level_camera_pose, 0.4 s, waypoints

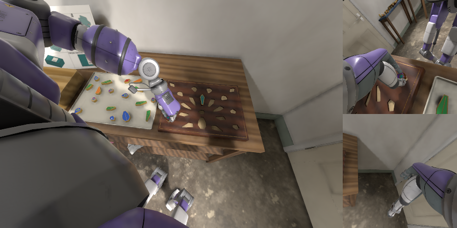R 477 177 -31, 0 100 0, 73 0 68, 96, tips 15 -12 123, 21 106 124, 4 106 125, -13 107 122. L -13 459 228, 0 100 0, -71 0 71, 8, tips 15 -30 124, 16 -61 125, 7 -45 63, -10 -43 56. Base. Head 37 62. Camera 518, 0 88 47, 100 0 0
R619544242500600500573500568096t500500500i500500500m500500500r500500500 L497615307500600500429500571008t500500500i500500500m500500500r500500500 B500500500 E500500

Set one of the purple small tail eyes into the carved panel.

R619544242500600500573499568096 L498616307500600500429500570000t502482494i503516494m500501500 E499500
